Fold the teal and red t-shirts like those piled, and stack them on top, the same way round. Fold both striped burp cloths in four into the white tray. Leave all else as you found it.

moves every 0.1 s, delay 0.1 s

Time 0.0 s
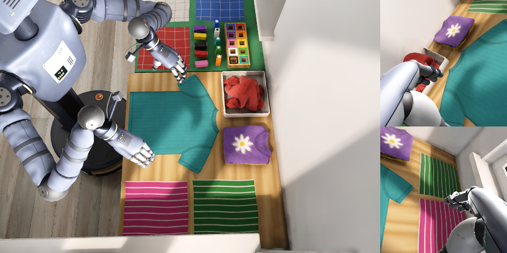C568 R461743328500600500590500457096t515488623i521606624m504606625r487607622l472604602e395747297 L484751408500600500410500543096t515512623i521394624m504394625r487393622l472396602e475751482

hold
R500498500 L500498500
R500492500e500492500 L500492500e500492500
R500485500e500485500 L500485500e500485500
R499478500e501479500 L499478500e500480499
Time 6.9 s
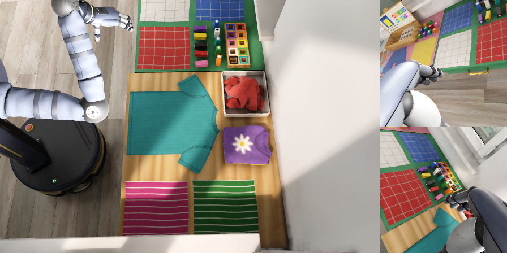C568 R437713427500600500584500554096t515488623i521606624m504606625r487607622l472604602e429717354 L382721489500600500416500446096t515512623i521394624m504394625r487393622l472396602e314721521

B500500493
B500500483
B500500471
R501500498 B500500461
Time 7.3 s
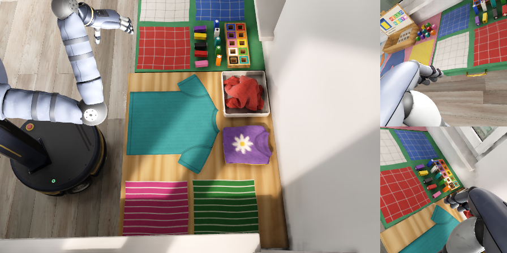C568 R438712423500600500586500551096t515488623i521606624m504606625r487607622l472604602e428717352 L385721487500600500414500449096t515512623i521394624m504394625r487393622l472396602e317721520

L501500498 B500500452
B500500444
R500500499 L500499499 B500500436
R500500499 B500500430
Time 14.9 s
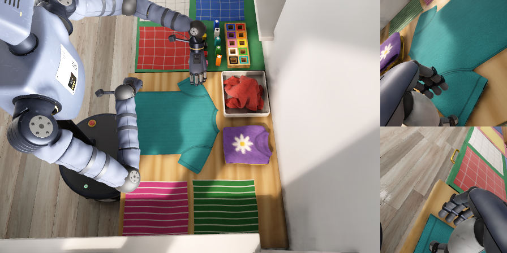C568 R441794408500600499497501600039t515519624i521574625m504574625r488575622l472577609e453751305 L510794430500600500496500600042t514481624i521424625m504425625r488424622l473422609e441741486

L500500500
hold
R501501500 L500501500
R501504500 L500504501501499500500
R501508501499500500500 L501508501502500500500
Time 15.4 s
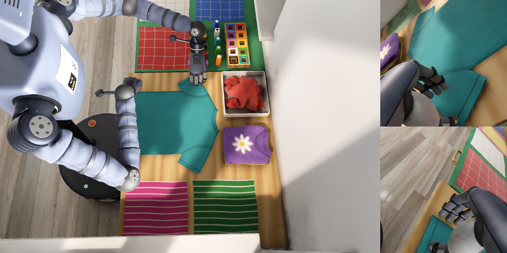C568 R441794408500600500497500600039t515519624i521574625m504574625r488575622l472577609e452751305 L510794430500600500497500600042t514481624i521424625m504425625r488424622l473422609e441741485

R501509501 L501509501502500500500
R501507501 L500507500
R500505500 L500506500
R500504500 L500504500
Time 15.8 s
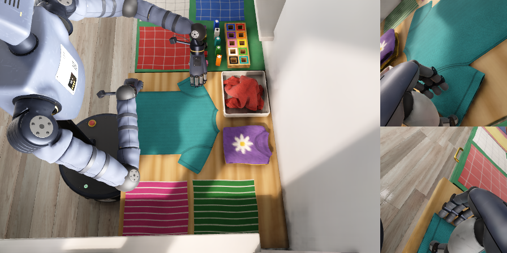C568 R442798409500600499497501600039t515519624i521574625m504574625r488575622l472577609e452752306 L510798431500600502497498600042t514481624i521424625m504425625r488424622l473422609e441742484

R500504500 L500503500
L500502500
R499501500
hold
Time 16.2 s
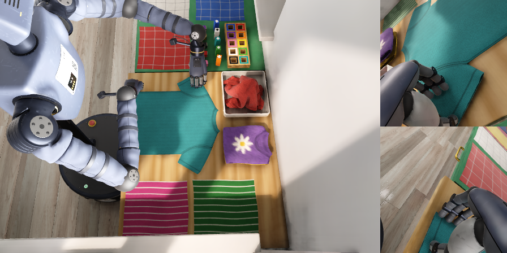C568 R442799409500600499497501600039t515519624i521574625m504574625r488575622l472577609e451752306 L510799431500600502497498600042t514481624i521424625m504425625r488424622l473422609e441742483

hold
hold
R500501499 L499501500499500500500
R500502499502500500500 L499502501497500500500
R500502499503500500500 L500502501496500500500
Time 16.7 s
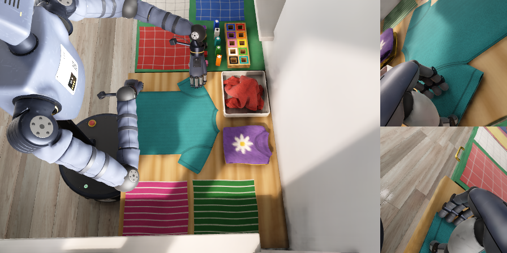C568 R442799409500600499497501600039t515519624i521574625m504574625r488575622l472577609e451753306 L510799431500600501497499600042t514481624i521424625m504425625r488424622l473422609e441742483

R500502499 L500502501497500500500
R500502499501500500500 Lt501501500
hold
hold
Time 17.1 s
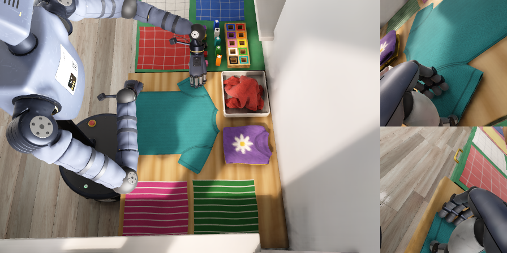C568 R442800408501600502497498600039t514520624i521574625m504574625r488575622l472577609e450753304 L510800431500600498497502600042t514481624i521424625m504425625r488424622l473422609e440743483

R501502498t501504500i500495500m500496500r500496500l500496500 L500501499t501497500i500504500m500504500r500504500l500505500
R501502497m500495500r500495500l500495500 L500501497t500496500m500505500r500505500
R500502497t500504500i500495500m500495500r500495500l500495500 L500501496i500504500m500505500r500505500l500505500
R500502497t500503500i500494500m500495500r500495500l500495500 L501501497t500496500i500504500m500505500r500505500l500505500
